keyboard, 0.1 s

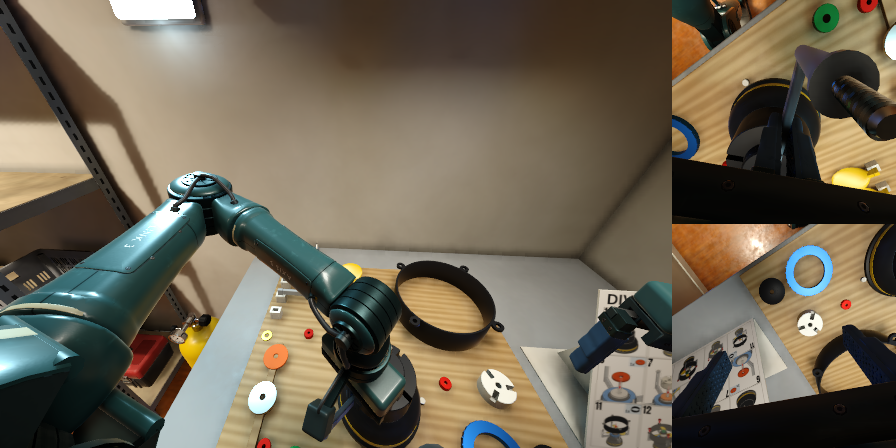R 358 288 120, 0 100 0, -93 0 35, 110. L 32 419 152, 0 100 0, -65 0 76, 7. Base. Camera 581, 0 54 84, 100 0 0

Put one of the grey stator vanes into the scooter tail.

L> d1 f8 x7
